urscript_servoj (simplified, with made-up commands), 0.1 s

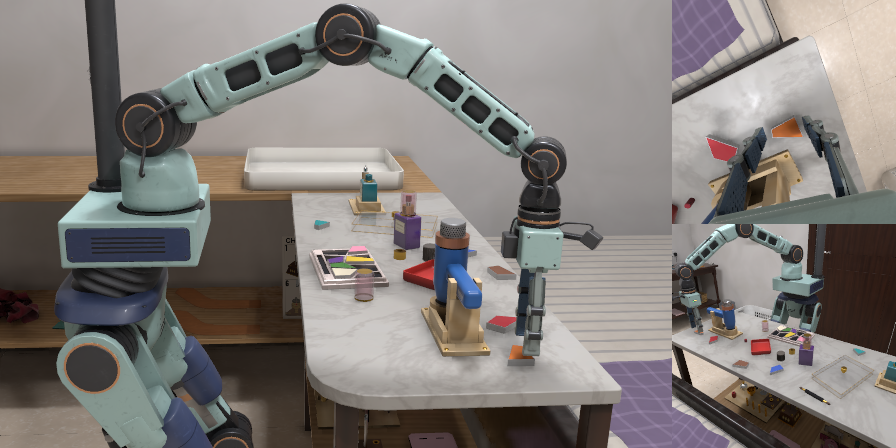R joints 17 60 -4 65 3 55 -11, 629 -212 47, 0 -1 -100, -17 -99 1, 65. Torso joints 378. Base. Camera 224 -1266 537, 8 96 -28, 100 -8 2
servoj([0.2983, 1.0539, -0.0679, 1.1353, 0.0554, 0.9526, -0.1954])
rq_move(134)
set_torso([0.378])
set_base([0.000, 0.000, 0.0000])

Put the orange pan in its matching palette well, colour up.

servoj([0.2971, 1.0807, -0.0668, 1.1193, 0.0558, 0.9415, -0.1934])
